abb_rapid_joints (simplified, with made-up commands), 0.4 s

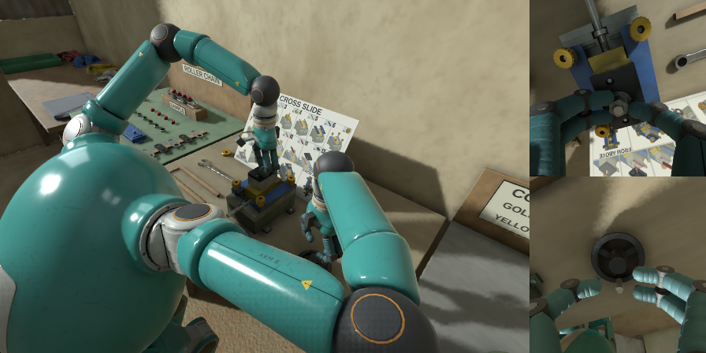R joints 106 118 -69 138 -70 85 -26, 326 -349 929, 0 0 -100, -32 -95 0, 32, tips 0 -26 129, 12 24 131, -12 24 131. L joints 158 29 -104 91 -47 72 148, 402 -100 993, 1 0 -100, 38 93 0, 14, tips 0 19 130, 12 -12 131, -12 -12 131. Torso joints 379. Base. Camera -59 -533 1453, 58 54 -61, 69 -72 2
T_ROB_R: MoveAbsJ [105.7,118.4,-68.9,138.2,-69.6,84.8,-26.0], v10, fine, tool0;
T_ROB_R: g_MoveTo 32.1;
T_ROB_R: Set_thumb [0.0,-25.5,129.3];
T_ROB_R: Set_index [11.5,23.6,131.1];
T_ROB_R: Set_middle [-11.5,23.6,130.5];
T_ROB_L: MoveAbsJ [158.3,29.2,-103.8,90.9,-46.5,71.9,147.8], v10, fine, tool0;
T_ROB_L: g_MoveTo 14.2;
T_ROB_L: Set_thumb [0.0,19.1,129.7];
T_ROB_L: Set_index [11.5,-12.1,131.0];
T_ROB_L: Set_middle [-11.5,-12.4,131.3];
Set_torso [378.8];
Set_base [0.0,0.0,0.0];

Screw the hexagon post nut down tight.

T_ROB_R: MoveAbsJ [105.7,118.3,-68.9,138.2,-69.6,84.8,-25.9], v10, fine, tool0;
T_ROB_R: Set_index [11.5,23.7,131.0];
T_ROB_R: Set_middle [-11.5,23.3,130.4];
T_ROB_L: MoveAbsJ [155.7,30.0,-100.2,91.2,-49.7,74.0,133.0], v40, fine, tool0;
T_ROB_L: g_MoveTo 0.0;
T_ROB_L: Set_thumb [0.0,0.7,118.5];
T_ROB_L: Set_index [11.5,2.0,122.1];
T_ROB_L: Set_middle [-11.5,2.3,121.7];
Set_base [0.0,-0.1,0.0];
